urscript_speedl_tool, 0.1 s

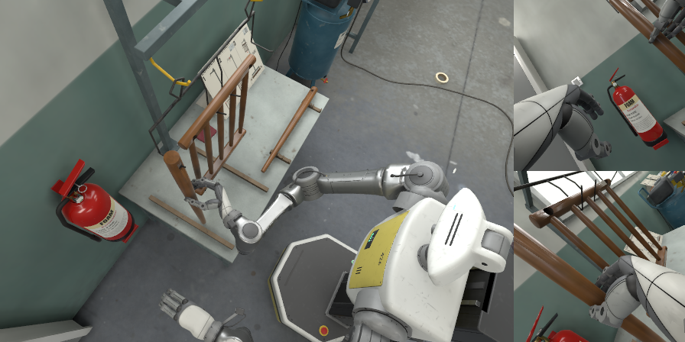R -128 925 314, -98 12 14, 14 1 99, 30, tips 15 28 134, 25 74 135, 7 74 135, -11 73 132. L -156 1030 0, -61 71 35, 61 71 -35, 52, tips 13 -17 134, 25 -85 135, 7 -85 135, -11 -85 131. Base. Camera 1373, 8 92 39, 100 -9 0

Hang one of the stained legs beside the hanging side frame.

speedl(in_tool([-0.001, 0.013, 0.056, 0.00, 0.06, 0.00]), a=5) # right
rq_move(218) # right
set_thumb([0.000, 0.000, 0.000]) # right
set_index([0.000, 0.000, 0.000]) # right
set_middle([0.000, 0.000, 0.000]) # right
set_ring([0.000, 0.000, 0.000]) # right
speedl(in_tool([0.000, 0.000, 0.000, 0.00, 0.00, 0.00]), a=5) # left
rq_move(127) # left
set_thumb([0.000, 0.000, 0.000]) # left
set_index([0.000, 0.000, 0.000]) # left
set_middle([0.000, 0.000, 0.000]) # left
set_ring([0.000, 0.000, 0.000]) # left
set_base([0.000, 0.000, 0.00])
